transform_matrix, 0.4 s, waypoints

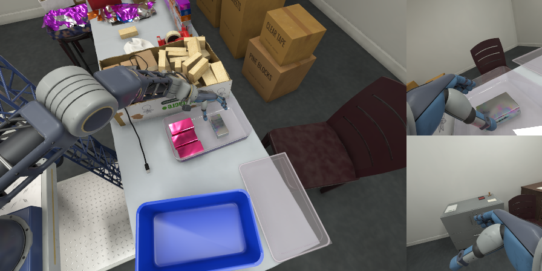R 647 72 415, 39 78 -49, 89 -46 -3, 81, tips 13 -10 103, 18 89 104, 3 90 105, -11 90 102. L -39 791 88, 42 22 -88, 13 -97 -19, 75, tips 12 5 104, 18 -83 106, 3 -83 106, -10 -83 102. Camera 340 593 718, -43 17 -89, 37 93 0
right matrix: 0.251 0.886 0.390 0.647 0.422 -0.463 0.780 0.072 0.871 -0.031 -0.490 0.415; gripper: 0.081; thumb: 0.013 -0.010 0.103; index: 0.018 0.089 0.104; middle: 0.003 0.090 0.105; ring: -0.011 0.090 0.102
left matrix: 0.896 0.129 0.424 -0.039 0.035 -0.974 0.223 0.791 0.442 -0.185 -0.878 0.088; gripper: 0.075; thumb: 0.012 0.005 0.104; index: 0.018 -0.083 0.106; middle: 0.003 -0.083 0.106; ring: -0.010 -0.083 0.102

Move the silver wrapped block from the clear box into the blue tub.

right matrix: 0.250 0.886 0.390 0.647 0.421 -0.463 0.780 0.072 0.872 -0.031 -0.489 0.415
left matrix: 0.898 0.093 0.430 -0.022 0.002 -0.978 0.207 0.796 0.440 -0.185 -0.879 0.057; gripper: 0.070; thumb: 0.012 -0.001 0.105; index: 0.018 -0.081 0.106; middle: 0.003 -0.082 0.105; ring: -0.010 -0.080 0.102
